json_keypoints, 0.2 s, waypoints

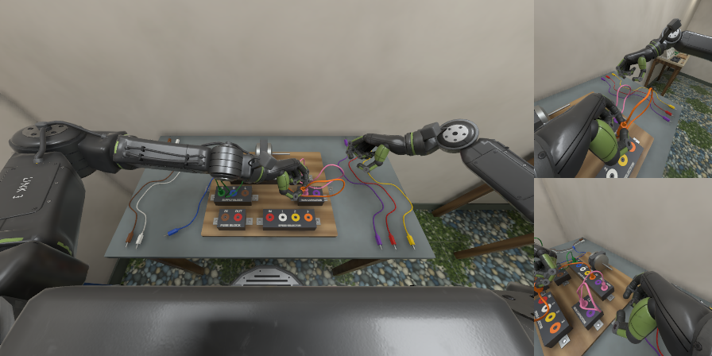R 435 -260 151, -25 54 -81, 91 42 0, 12, tips 17 28 107, 17 66 108, 7 43 74, -10 40 66, -21 39 59. L 332 -99 161, -39 -59 -71, -83 56 -1, 2, tips 18 -34 106, 18 -57 108, 7 -45 63, -10 -44 56, -22 -42 51. Base. Head 0 56. Camera 94 -2 583, 56 0 -83, 0 -100 0
{"right": {"points": [464.7, -324.7, 247.7, 420.3, -266.9, 151.1, 449.2, -253.5, 151.1], "thumb": [17.4, 27.7, 106.7], "index": [17.4, 66.0, 107.9], "middle": [6.6, 43.1, 74.3], "ring": [-9.9, 40.1, 65.9], "little": [-21.5, 38.8, 59.2]}, "left": {"points": [379.0, -28.4, 245.8, 322.6, -92.7, 160.9, 340.7, -105.1, 161.1], "thumb": [17.5, -34.2, 106.4], "index": [18.4, -57.2, 108.1], "middle": [6.6, -45.1, 62.6], "ring": [-10.1, -43.7, 55.5], "little": [-22.0, -42.1, 50.6]}, "base": [0.0, 0.0, 0.000], "head": [0.002, 0.979]}

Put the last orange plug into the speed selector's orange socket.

{"right": {"points": [463.9, -323.4, 248.6, 419.9, -265.7, 151.7, 448.5, -252.6, 151.6], "thumb": [17.3, 27.6, 106.7], "index": [17.9, 65.5, 107.8], "middle": [6.2, 43.0, 73.6], "ring": [-10.0, 40.6, 65.8], "little": [-21.2, 38.9, 58.8]}, "left": {"points": [356.4, -53.4, 175.3, 295.8, -126.1, 100.9, 312.3, -137.4, 101.2], "thumb": [21.6, -59.8, 88.9], "index": [24.2, -33.2, 90.1], "middle": [6.6, -44.5, 62.1], "ring": [-10.1, -43.1, 55.2], "little": [-21.6, -42.1, 50.9]}, "head": [0.002, 0.976]}
